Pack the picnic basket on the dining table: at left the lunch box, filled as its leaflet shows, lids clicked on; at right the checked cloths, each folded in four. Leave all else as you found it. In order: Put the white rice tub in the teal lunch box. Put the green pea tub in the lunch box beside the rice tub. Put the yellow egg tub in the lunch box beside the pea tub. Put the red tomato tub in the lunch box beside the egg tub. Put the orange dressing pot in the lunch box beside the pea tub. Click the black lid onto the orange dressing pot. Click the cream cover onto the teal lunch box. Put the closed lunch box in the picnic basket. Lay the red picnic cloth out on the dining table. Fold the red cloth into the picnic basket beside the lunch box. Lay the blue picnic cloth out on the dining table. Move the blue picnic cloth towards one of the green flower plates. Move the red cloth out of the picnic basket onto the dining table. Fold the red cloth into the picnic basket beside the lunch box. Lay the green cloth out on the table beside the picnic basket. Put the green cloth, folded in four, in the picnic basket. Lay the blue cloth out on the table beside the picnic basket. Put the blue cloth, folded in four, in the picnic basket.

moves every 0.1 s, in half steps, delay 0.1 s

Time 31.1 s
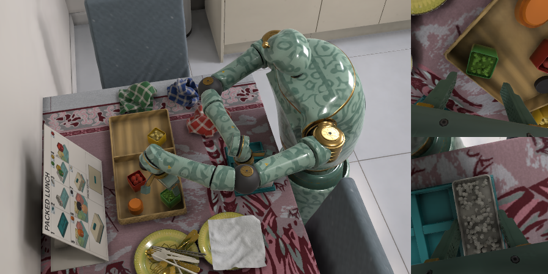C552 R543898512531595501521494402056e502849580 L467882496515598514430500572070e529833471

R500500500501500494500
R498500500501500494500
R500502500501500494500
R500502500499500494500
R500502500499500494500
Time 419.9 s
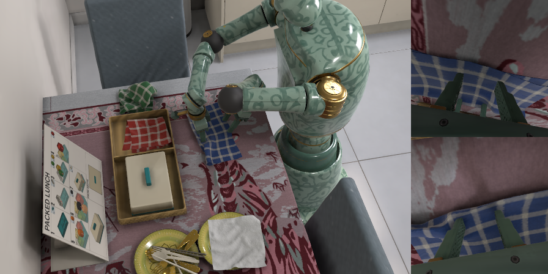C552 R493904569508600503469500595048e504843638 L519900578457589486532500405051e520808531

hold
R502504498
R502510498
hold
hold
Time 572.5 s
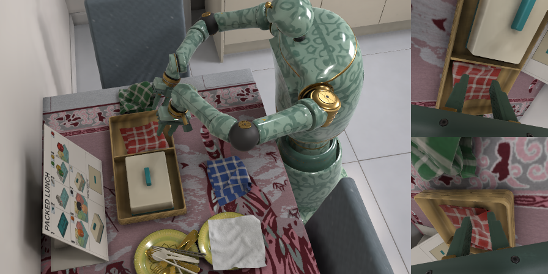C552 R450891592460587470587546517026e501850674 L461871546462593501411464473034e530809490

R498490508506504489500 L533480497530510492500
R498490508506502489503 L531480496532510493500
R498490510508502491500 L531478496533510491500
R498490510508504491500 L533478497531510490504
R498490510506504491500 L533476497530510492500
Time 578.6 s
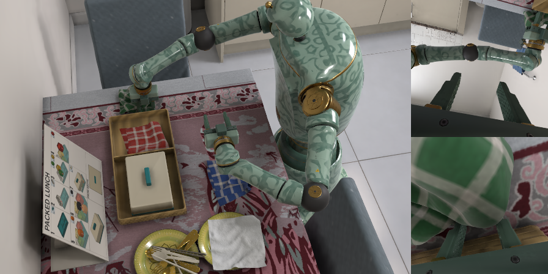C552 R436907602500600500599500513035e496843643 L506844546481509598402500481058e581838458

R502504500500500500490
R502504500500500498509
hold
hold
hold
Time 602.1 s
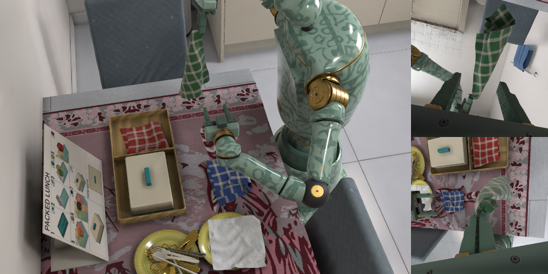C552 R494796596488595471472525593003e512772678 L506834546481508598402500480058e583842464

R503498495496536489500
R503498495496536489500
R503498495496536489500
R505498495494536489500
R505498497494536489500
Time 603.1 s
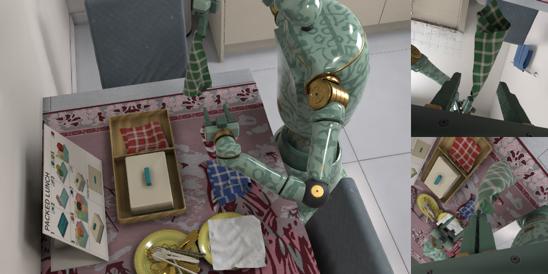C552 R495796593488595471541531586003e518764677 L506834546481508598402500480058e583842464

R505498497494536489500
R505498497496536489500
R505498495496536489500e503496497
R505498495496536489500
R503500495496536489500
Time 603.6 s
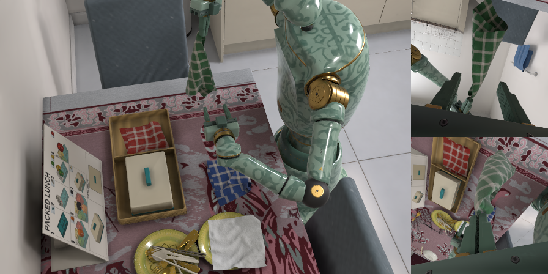C552 R496796592488595471570529565002e519761676 L506834546481508598402500480058e583842464

R505500497496536489500e501498496
R505498497494536489500
R503498497494536489500e498500498
R505498495497536487500e495504495
R505500495496534489500
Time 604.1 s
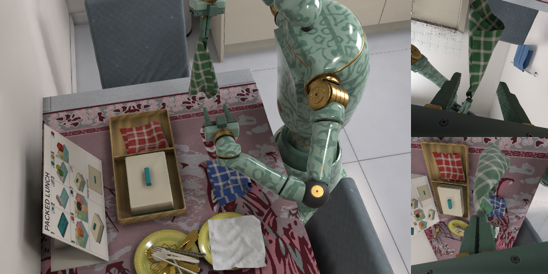C552 R497796591488595471590523536002e519761675 L506834546481509598402500480058e583842464

R503500497496530491500
R502498498498526491500e498500498
R504498499497520493500
R502500498499514496500e492508498
hold
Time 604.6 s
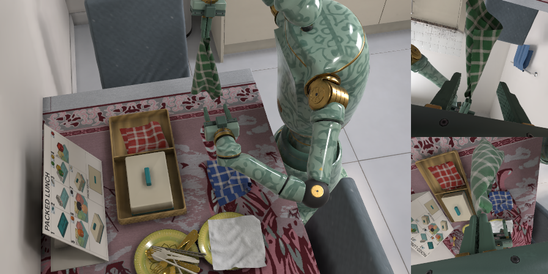C552 R497796590488595471598516513002e519761674 L506834546481508598402500480058e583842464

hold
hold
hold
hold
hold
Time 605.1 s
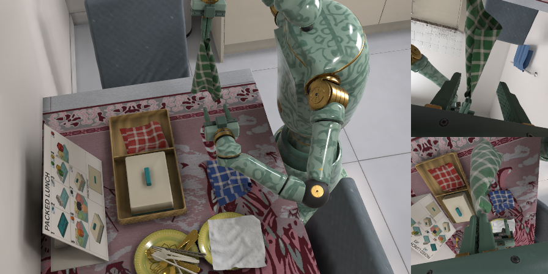C552 R497796590488595472598516512002e519762674 L506834546481508598402500480058e583842464

hold
hold
hold
hold
hold
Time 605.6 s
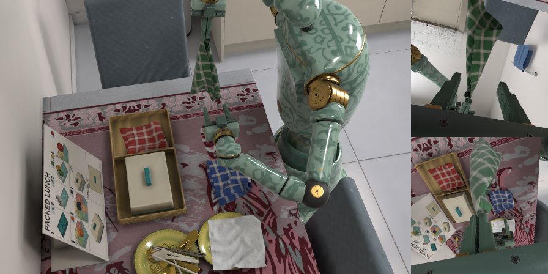C552 R497796590488595472598516512002e519762674 L506834546481508598402500480058e583842464

hold
hold
hold
hold
hold
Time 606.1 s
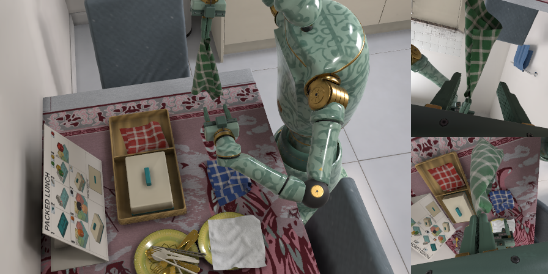C552 R497796590488595472598516512002e519762674 L506834546481508598402500480058e583842464

R500498500500502500500 L501502506500498500496
R498498500500504500500 L501508513502494500492
R498498500500506500500 L504514519502490500500
R496500499500506500500 L505518526502488500496
R494500499500506500500 L504524531504484501500
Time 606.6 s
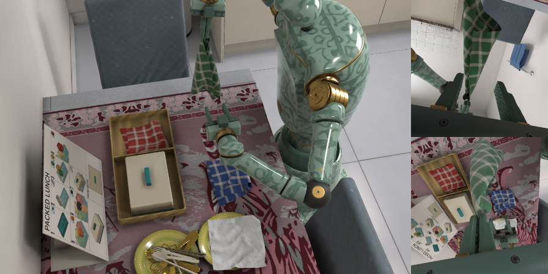C552 R496796590487595472598516508002e519761674 L507838550473507596404500473046e585844464

R492500498498508500500 L505528536505482503497
R492498498498510500500 L504530538503480503500
R494498499500510500500 L506530538504480501496
R494498499500508500500 L504528538504480501500
R492498498500508500500 L503528535503480503500
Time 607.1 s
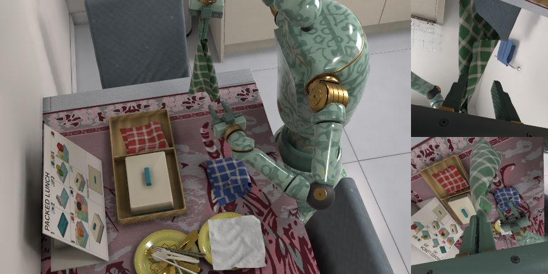C552 R494796589485595473599515501002e519761673 L507845559457503590410500457039e589849466

R492500498500510500500 L499526533503482503500
R492500498500510500500 L498524530504484501495
R492500498500510500500 L492520527502486500500
R492498498500508500500 L488516526502486500500
R492498498500508500500 L487512524502488500500
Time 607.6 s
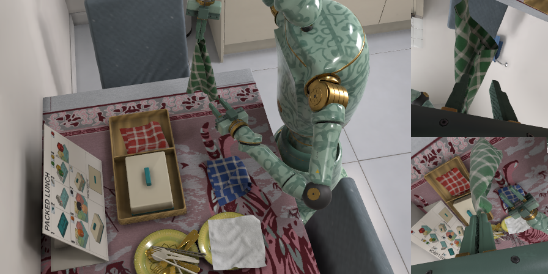C552 R492796589483595474599515492002e519760671 L506851568444500583417500444034e584848467

R492498498500508500500 L486512519500488500500
R494500499500508502500 L485512515498490500500
R496500499500508502500e497502497 L487512512498492500497
R498498500500506500500e492508498 L492510509498494500497
R498498500e490510498 L494506507
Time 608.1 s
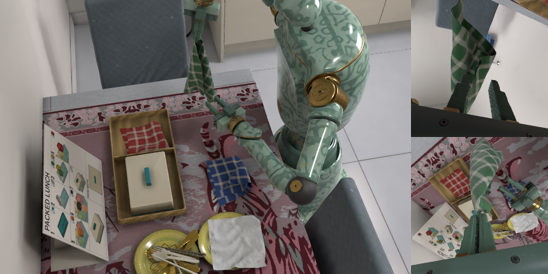C552 R490796588481595475598516486002e519760670 L502854572438500578422500438031e573842467

L497502505500498500500
hold
hold
hold
hold
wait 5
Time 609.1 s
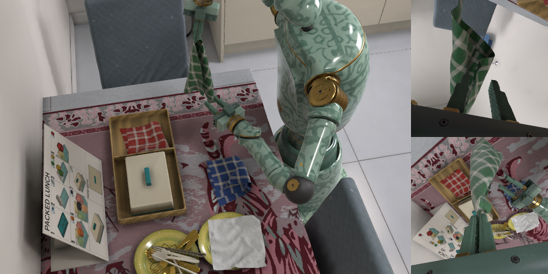C552 R490796588481595475598516486002e518761670 L502855573437500578422500437031e572842467

hold
hold
hold
hold
hold
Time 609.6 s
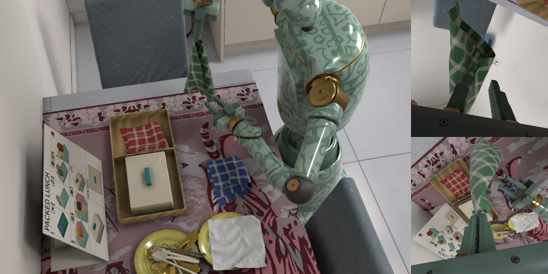C552 R490796588481595475598516486002e518761670 L502855573437500578422500437031e572842467

L499500504
L494500507
L490500510
L489500514
L486500516
L486500517
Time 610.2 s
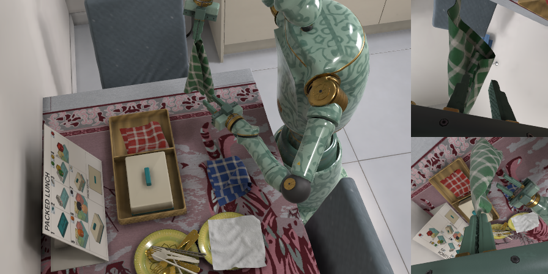C552 R490796588481595475598516486002e518761670 L500855575437500578422500437031e567843469

L486500516
L486500516500498500497
L486502516
L488502516
L486500516
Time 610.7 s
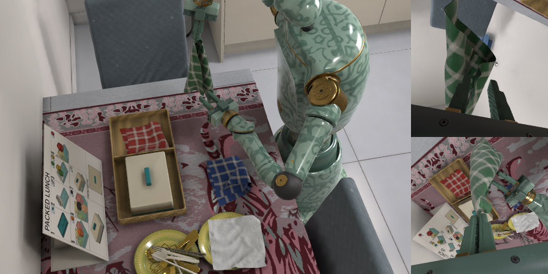C552 R490796588481595475598516486002e518761670 L496855580436500577423500436028e562844473

L486500516
L489500512
L494500509
hold
hold
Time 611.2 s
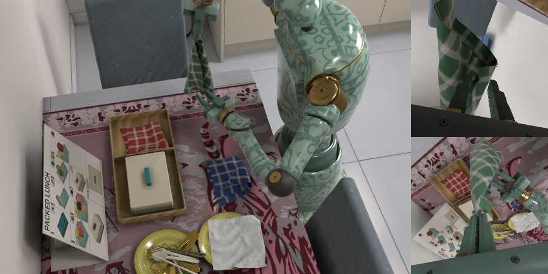C552 R490796588481595475598516486002e518761670 L493856583436500577423500436028e558844475

hold
hold
L500498500500500500472
hold
hold
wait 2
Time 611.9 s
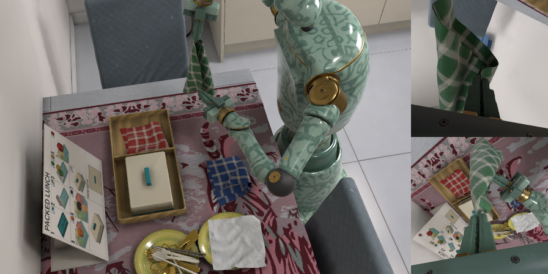C552 R490796588481595475598516486002e518761670 L493856583436500577423500436002e558844475

hold
hold
hold
hold
hold
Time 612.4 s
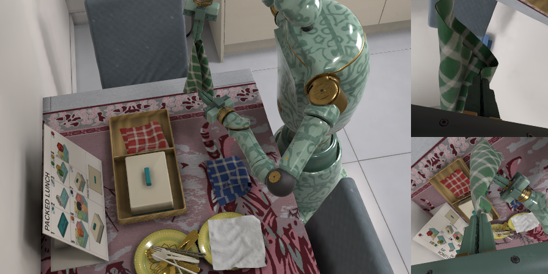C552 R490796588481595475598516486002e518761670 L493856583436500577423500436002e558844475

hold
R501500504 L503496497497502497500
R500502510498500500500 L504490491491504494500
R501504515497498497500 L507484485486506491500
R500508518495496497500 L510480484482508488500
R499510524493494496500 L511476478479510485500
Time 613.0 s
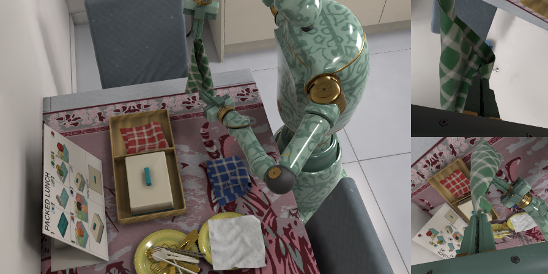C552 R490797591483595473598514487002e517763674 L494853580440511579420499440002e556831471

R500510529493494496500 L512472472475512482500
R500510529493494496500 L513468468472512480500
R500510529493494496500 L515468468472514480500
R498510528493494496500 L515468468471514482500
R498512528493494494500 L513468470471512482500
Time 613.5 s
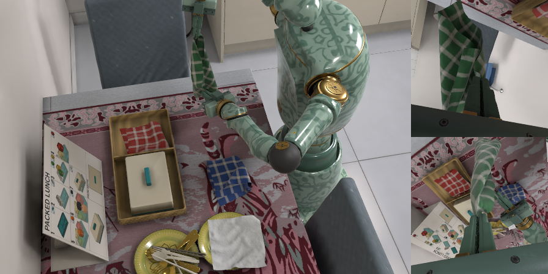C552 R489800599488593465599510492002e517770684 L498845571453539579414499449002e557794470

R501512525493494496500 L513468470471512484500
R501514523490494498500 L513466470468512485500
R503516517490494498500 L512464474468510487500
R501518513491494496500 L511464476466510489500e528406559
R503518507488494498500 L511466478465510491500e526430551
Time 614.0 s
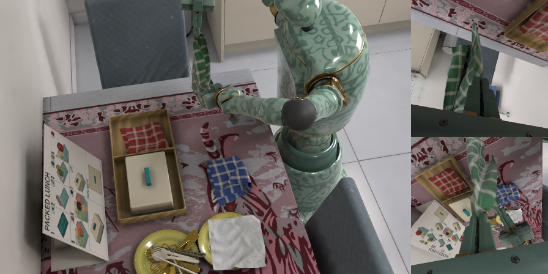C552 R490804604493590456600507497002e517777693 L501836564466565568409497458002e565763483

R503520503486494499500 L509466477463508492500e525440548
R503522503486494499500 L508464479463508492500e522446550
R503520505488494498500 L508464481465510493500e520454549
R503520503488494498500 L508464479464510494500e517462545
R503522503488494499500 L508462479464510494500e513472535
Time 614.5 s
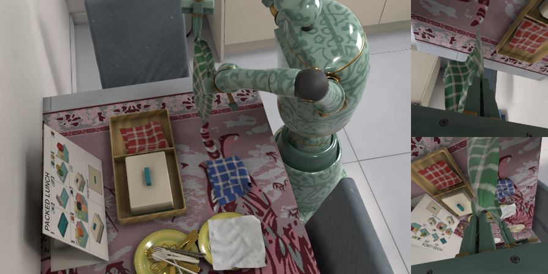C552 R490810604497584446600505502002e517786699 L503826558475585546406490467002e572750495

R505520503486494499500 L508462479465510493500e505482526
R505522503486492497500 L508462479465508493500e498490518
R504524499486492497500 L507462479464506494500e494492517
R506524491486492499500 L504460480464506494500e493490523
R507526485484494499500 L506460483464502494500e490490529
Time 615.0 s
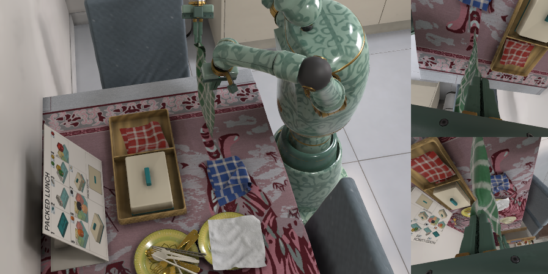C552 R492817604501576435600505508002e518794704 L505816552482596519404486477002e573747500

R508530479480494498500 L505458485462500494500e489488534
R510534473478492497500 L503458486462498496500e486488538
R509536465478492497500 L501458488462498496500e485486542
R510536461478492497500 L500458490464496496500e485488544
R512536462476492497500 L502456490464494496500e486490546
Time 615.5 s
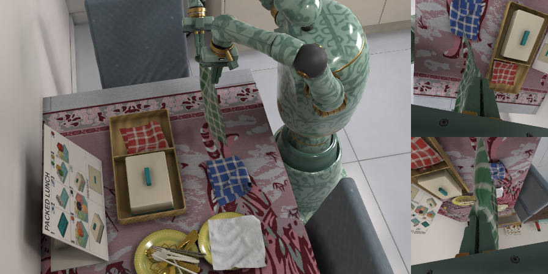C552 R494826596508563422599505514002e516805705 L506804548486598487403483480002e570743510

R512536464476494497500 L502460490466494497500e486492546
R510534461476494497500 L502462492468494497500e489492545
R510532461478494497500 L501468494472496498500e489494541
R510530463480496496500 L501476496474496499500e491496535
R510526463481498494500 L501484496478496499500e491496531
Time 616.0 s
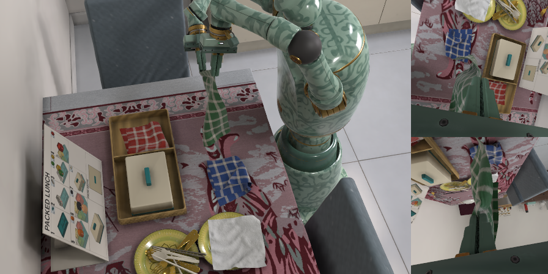C552 R497835585514545412598506519002e514817702 L506795546489591460404480481002e567742520

R508526463481498492500 L502488498482496500500e495498525
R508526463483500492500 L502492498484498501500e495498522
R508524463483500492500 L500496498485498501500e495498522
R509522465483500492500 L500496500485496501500
R509522467485500493500 L500496500487496501500
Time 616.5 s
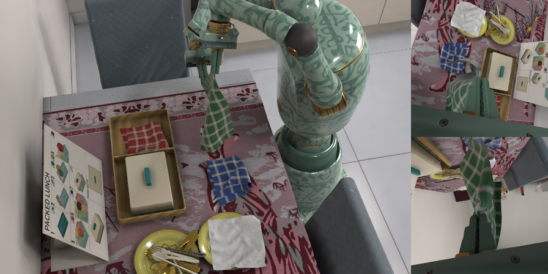C552 R499841575517528406598502519002e512829696 L506794546490584446405476481002e566741527

R507520469487500493500 L502496500489498502500e493502513
R506518473489500496500 L502496500490498500500
R504512480491500496500 L500498498492498500500e491504504
R504508489493500496500 L500496500
R503506495 L502498500498500500500
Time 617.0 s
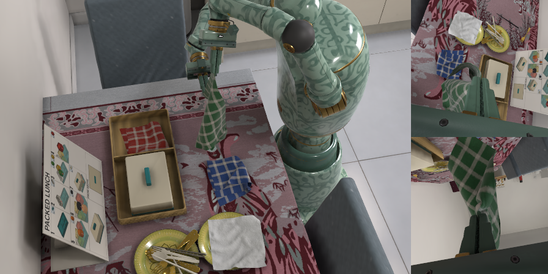C552 R500845569519517403598500519002e512839691 L506793546491579440405474481002e564742529

hold
hold
hold
hold
hold
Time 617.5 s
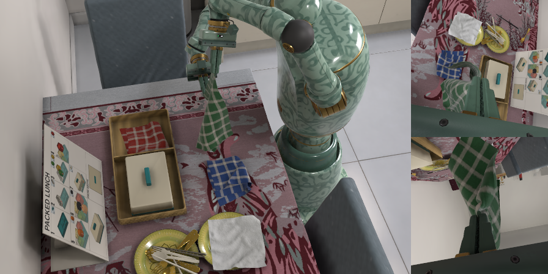C552 R500846569519517403598500519002e512840691 L506794546491579439405475481002e564742530

hold
hold
hold
hold
hold
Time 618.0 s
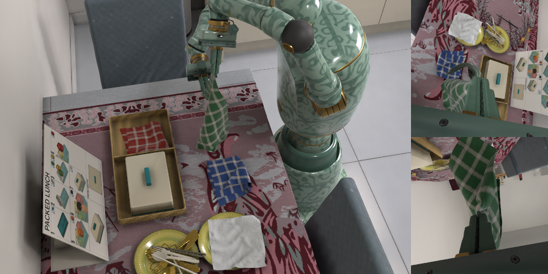C552 R500846569519517403598500519002e512840691 L506793546491579440405475481002e564742530

hold
hold
hold
hold
hold
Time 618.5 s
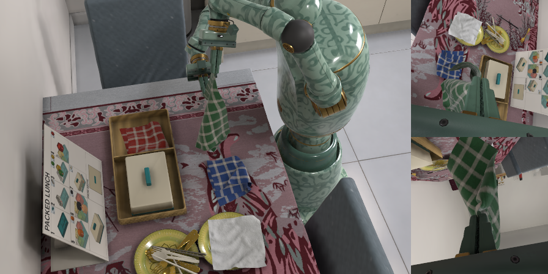C552 R500846569519516403598500519002e512840691 L506793546491579440405475481002e564742530

hold
hold
hold
hold
hold
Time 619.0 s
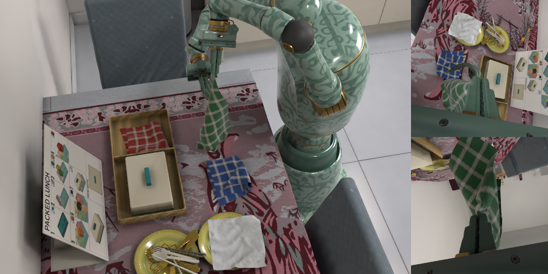C552 R500846569519516403598500519002e512840691 L506793546491579440405475481002e564742530

hold
hold
hold
hold
hold
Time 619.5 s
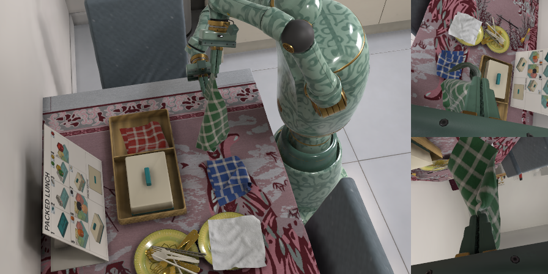C552 R500846569519516403598500519002e512840691 L506793546491579440405475481002e564742530

hold
hold
hold
hold
hold
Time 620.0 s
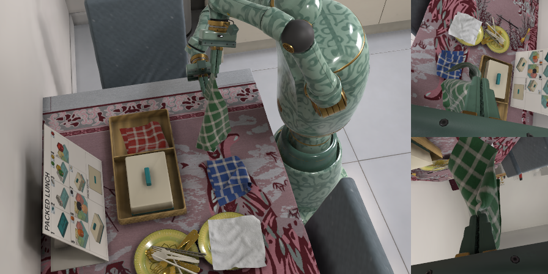C552 R500846569519517403598500519002e512840691 L506793546491579440405475481002e564742530

hold
hold
R502500500502498500527
R502502500500498500531
R499504506
